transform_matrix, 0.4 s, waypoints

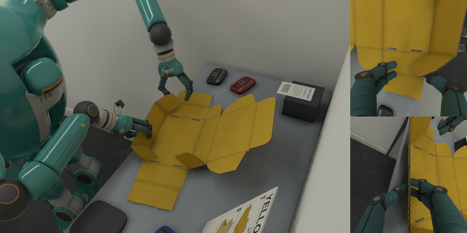R 442 -8 36, 53 43 -73, 82 -4 58, 0, tips 0 -6 143, 12 8 145, -12 7 145. L 524 161 68, 22 -17 -96, -97 7 -24, 50, tips 0 35 145, 12 -32 146, -12 -32 146. Base. Camera 741 -689 759, -20 72 -67, 98 20 -8
right matrix: -0.222 0.816 0.534 0.442 0.901 -0.038 0.432 -0.008 0.373 0.577 -0.727 0.036; gripper: 0.000; thumb: 0.000 -0.006 0.143; index: 0.012 0.008 0.145; middle: -0.012 0.007 0.145
left matrix: -0.109 -0.969 0.221 0.524 -0.982 0.071 -0.174 0.161 0.153 -0.236 -0.960 0.068; gripper: 0.050; thumb: 0.000 0.035 0.145; index: 0.012 -0.032 0.146; middle: -0.012 -0.032 0.146
base: 0.000 0.000 0.000

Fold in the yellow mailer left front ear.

right matrix: -0.224 0.817 0.532 0.441 0.900 -0.036 0.434 -0.008 0.374 0.576 -0.727 0.035; thumb: 0.000 0.013 0.131; index: 0.012 -0.010 0.136; middle: -0.012 -0.009 0.137
left matrix: -0.088 -0.971 0.224 0.507 -0.982 0.047 -0.181 0.090 0.165 -0.235 -0.958 0.065; gripper: 0.049; thumb: 0.000 0.034 0.145; middle: -0.012 -0.033 0.146
